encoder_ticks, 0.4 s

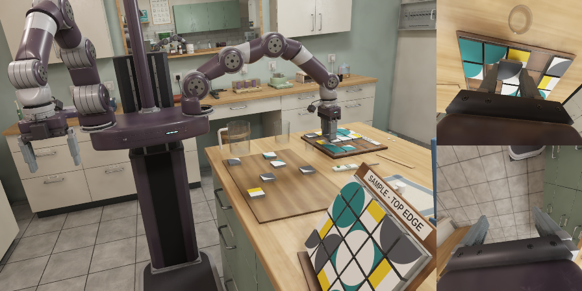R joints 9 9 22 98 0 51 -9, 423 -243 232, 0 0 -100, 0 100 0, 94. L joints 83 61 4 68 0 45 8, 128 715 58, 1 4 -100, -100 -1 -1, 45. Torso joints 781. Base. Camera 1226 29 515, -92 18 -35, 22 97 -9
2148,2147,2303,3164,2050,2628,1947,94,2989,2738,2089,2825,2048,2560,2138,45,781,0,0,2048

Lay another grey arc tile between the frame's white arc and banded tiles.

2148,2148,2303,3163,2049,2628,1947,94,3068,2825,2052,2706,2047,2626,2066,39,781,0,0,2048
